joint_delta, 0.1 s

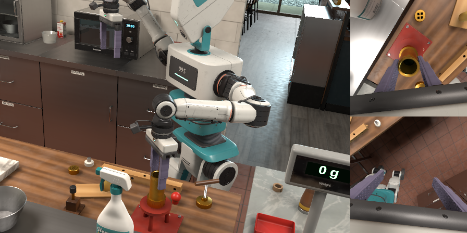R joints -20 139 53 96 139 -103 43, 365 -246 405, 0 0 -100, 0 -100 0, 128. L joints 107 60 -100 82 -83 95 -165, 500 411 175, 0 0 -100, -11 -99 0, 49. Torso joints 393. Camera 1078 1268 885, -53 -73 -42, -83 55 9

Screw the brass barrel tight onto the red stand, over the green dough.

R500499500502500501501500 L512499481501507491667515
